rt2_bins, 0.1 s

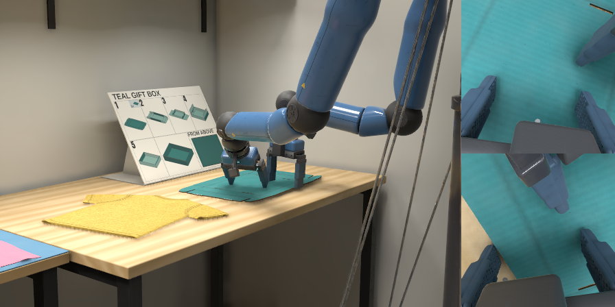R 449 -173 21, 5 -2 -100, 97 -23 5, 94. L 539 -116 21, 10 -61 -79, -99 -16 0, 93. Base. Camera -401 1498 414, 52 -84 -17, -85 -53 0

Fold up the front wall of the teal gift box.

0 128 128 128 128 128 128 0 128 128 128 128 128 128 0 128 128 128
